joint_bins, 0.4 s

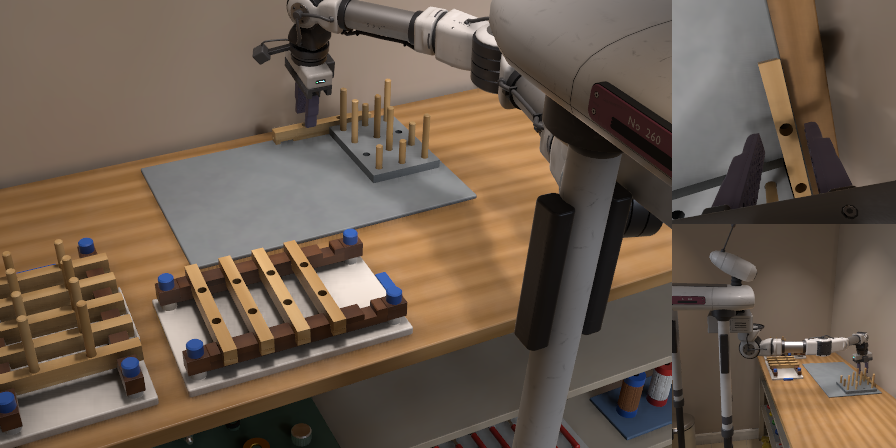R joints 16 92 -93 52 -92 82 -55, 944 112 59, 16 0 -99, 99 1 16, 36. Torso joints 654. Base. Camera -469 652 855, 76 -32 -57, -39 -92 0

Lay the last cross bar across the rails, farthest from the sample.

125 121 125 122 125 121 126 84 128 128 128 128
